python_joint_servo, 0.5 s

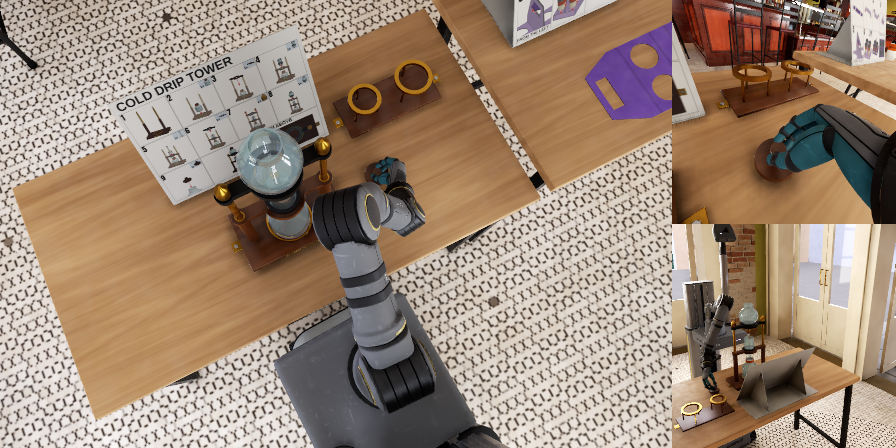R joints 4 60 -31 120 -21 -50 86, 455 -220 38, 50 28 -82, 48 -87 0, 13, tips 12 26 106, 19 52 104, 4 51 102. Torso joints 572. Base. Camera 136 74 1210, 21 -12 -97, -48 -88 0
arm.servo_j([0.078, 1.045, -0.545, 2.096, -0.361, -0.864, 1.493])
arm.gripper.move(0.013)
arm.move_thumb(0.012, 0.026, 0.106)
arm.move_index(0.019, 0.052, 0.104)
arm.move_middle(0.004, 0.051, 0.102)
torso.move(0.572)
base.move(0.000, 0.000, 0.000)

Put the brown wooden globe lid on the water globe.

arm.servo_j([0.067, 0.938, -0.570, 2.151, -0.419, -0.824, 1.502])
arm.gripper.move(0.000)
arm.move_thumb(0.012, 0.039, 0.102)
arm.move_index(0.018, 0.046, 0.102)
arm.move_middle(0.004, 0.046, 0.100)
